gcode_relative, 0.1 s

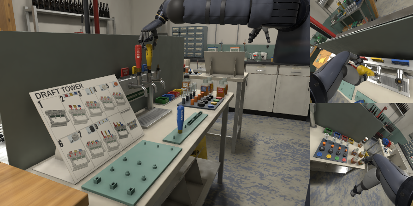R 420 -379 1226, 0 0 -100, 100 0 0, 96, tips 15 -12 123, 21 106 124, 4 106 125, -13 107 122, -28 104 102. L 658 288 1198, 0 -2 -100, -45 -89 2, 25, tips 16 -26 124, 24 -65 125, 6 -67 125, -10 -40 64, -22 -40 58. Base. Camera -282 1060 1233, 73 -63 -26, -65 -76 0

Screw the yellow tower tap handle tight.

T2 G91 G1 X-0.2 Y-0.4 Z-0.1 A-0.1 B0.2 C-3.3 S9.3
T2 M100 (ring) 0.1 0.1 -1.9
T2 M100 (little) 0.8 -1.1 -1.2
